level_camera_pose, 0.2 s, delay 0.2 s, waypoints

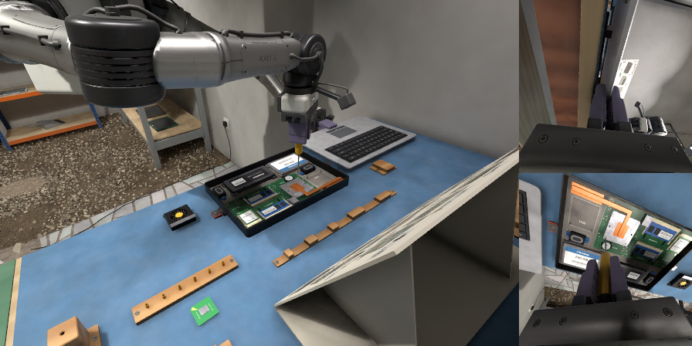R 74 271 572, 0 100 1, -42 1 -91, 16. L 219 394 876, 55 0 -83, 0 -100 0, 5. Base. Camera 406, -4 54 84, 100 7 0
R519568393500600501458501409016 L555599469555500417500400500005 B500500500

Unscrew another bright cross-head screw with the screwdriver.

R519569393501600500511500401000 L555598469555500417500400500000
